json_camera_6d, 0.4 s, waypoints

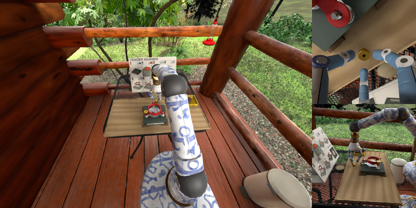R 8 -48 854, 0 68 74, -42 -67 62, 38, tips 0 -27 146, 24 14 146, -24 14 146. Camera 1378, 0 -69 -73
{"arm": {"position": [0.008, -0.048, 0.854], "rotation": [-0.909, 0.309, -0.278, -0.416, -0.668, 0.618], "gripper": 0.038, "thumb": [0.000, -0.027, 0.146], "index": [0.024, 0.014, 0.146], "middle": [-0.024, 0.014, 0.146]}}

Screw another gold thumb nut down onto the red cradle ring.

{"arm": {"position": [0.007, -0.038, 0.866], "rotation": [-0.910, 0.307, -0.277, -0.414, -0.668, 0.618], "gripper": 0.038, "thumb": [0.000, -0.027, 0.146], "index": [0.024, 0.013, 0.146], "middle": [-0.024, 0.014, 0.146]}}
